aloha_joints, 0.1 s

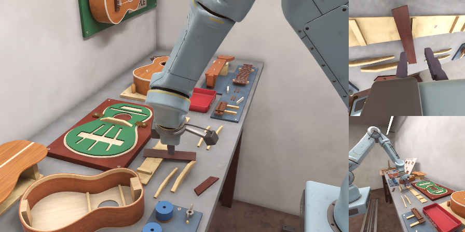R joints -27 36 -32 123 -15 23 -10, 497 -51 44, 10 -36 -93, 23 -90 38, 34. Torso joints 524. Base. Camera 282 548 488, 29 -82 -49, -94 -34 2
[-0.478, 0.628, -0.561, 2.150, -0.262, 0.398, -0.176, 0.48, 0.524, 0.000, 0.000, 0.000]

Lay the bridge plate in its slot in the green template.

[-0.477, 0.636, -0.559, 2.153, -0.259, 0.390, -0.172, 0.48, 0.524, 0.000, 0.000, 0.000]
